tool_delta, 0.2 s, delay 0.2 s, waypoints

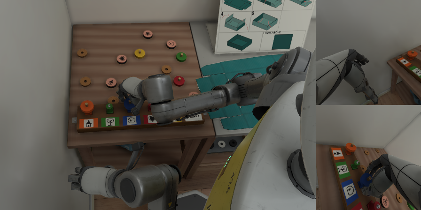R -35 869 522, 0 100 1, -69 -1 72, 41, tips 14 21 134, 26 79 135, 7 79 135, -11 47 60. L -106 792 241, -3 94 35, 100 2 4, 104, tips 9 10 133, 25 -112 135, 6 -113 135, -11 -113 131. Base. Camera 1718, 6 86 51, 100 -7 0

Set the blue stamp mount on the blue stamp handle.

R498498500500501394506t500497500i500504500m500503500r500499501 L501500500500499501500 B500500500
